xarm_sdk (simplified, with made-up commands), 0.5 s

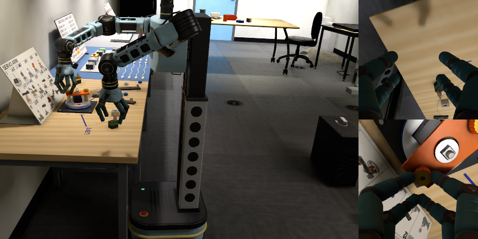R 537 -14 97, 3 8 -100, -86 51 1, 17, tips 19 -11 128, 19 23 132, -19 5 130, -19 -5 130. L 278 439 136, -6 -17 -98, 94 -34 1, 54, tips 19 35 131, 19 -35 131, -19 -35 131, -19 35 131. Base. Camera 201 1788 674, -13 -92 -37, -99 11 6
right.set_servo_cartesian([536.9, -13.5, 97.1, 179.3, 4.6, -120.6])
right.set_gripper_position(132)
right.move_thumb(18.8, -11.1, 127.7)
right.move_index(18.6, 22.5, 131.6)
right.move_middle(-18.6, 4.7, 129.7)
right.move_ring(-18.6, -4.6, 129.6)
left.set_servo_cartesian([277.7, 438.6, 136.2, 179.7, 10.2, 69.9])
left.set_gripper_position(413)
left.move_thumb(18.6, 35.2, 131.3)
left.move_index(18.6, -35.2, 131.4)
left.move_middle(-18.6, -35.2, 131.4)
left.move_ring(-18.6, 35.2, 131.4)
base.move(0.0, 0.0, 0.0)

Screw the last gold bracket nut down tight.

right.set_servo_cartesian([539.3, -15.7, 96.1, 180.1, 4.6, -127.6])
right.set_gripper_position(19)
right.move_thumb(18.1, 6.8, 117.7)
right.move_index(18.6, -22.3, 104.3)
right.move_middle(-18.6, -30.1, 101.8)
right.move_ring(-18.6, 30.2, 101.7)
left.set_servo_cartesian([279.8, 438.0, 136.0, 179.8, 10.2, 69.9])
left.set_gripper_position(414)
left.move_thumb(18.6, 34.6, 131.5)
left.move_index(18.6, -35.3, 131.5)
left.move_middle(-18.6, -35.3, 131.5)
left.move_ring(-18.6, 35.3, 131.5)
base.move(0.3, -0.1, 0.0)
